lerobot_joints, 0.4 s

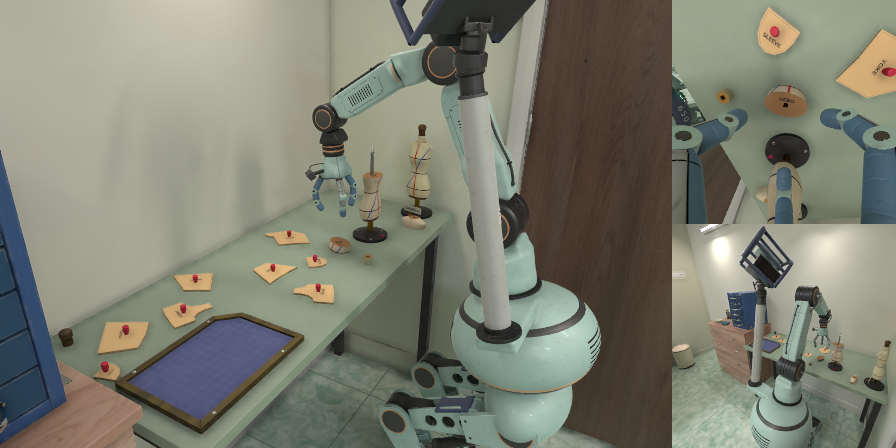R joints -3 5 105 -2 62 46, 411 11 133, -8 -3 -100, 74 -67 -4, 84, tips 0 -50 147, 43 25 147, -43 25 147. Torso joints 89. Base. Camera -317 1100 631, 52 -76 -39, -83 -56 0
{"j1.pos": -2.6, "j2.pos": 4.6, "j3.pos": 105.1, "j4.pos": -2.4, "j5.pos": 62.1, "j6.pos": 45.5, "grip.pos": 59, "thumb_x.pos": 0.0, "thumb_y.pos": -49.7, "thumb_z.pos": 146.8, "index_x.pos": 43.0, "index_y.pos": 24.9, "index_z.pos": 146.5, "middle_x.pos": -43.4, "middle_y.pos": 25.1, "middle_z.pos": 146.7, "t1.pos": 88.9, "forward.pos": 0.0, "left.pos": 0.0, "turn_left.pos": 0.0}

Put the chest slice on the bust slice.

{"j1.pos": -1.4, "j2.pos": 7.0, "j3.pos": 113.5, "j4.pos": 0.0, "j5.pos": 46.6, "j6.pos": 63.6, "grip.pos": 59, "thumb_x.pos": 0.0, "thumb_y.pos": -50.0, "thumb_z.pos": 146.9, "index_x.pos": 43.0, "index_y.pos": 25.0, "index_z.pos": 146.4, "middle_x.pos": -43.7, "middle_y.pos": 24.8, "middle_z.pos": 146.8, "t1.pos": 88.9, "forward.pos": 0.1, "left.pos": 0.0, "turn_left.pos": 0.0}
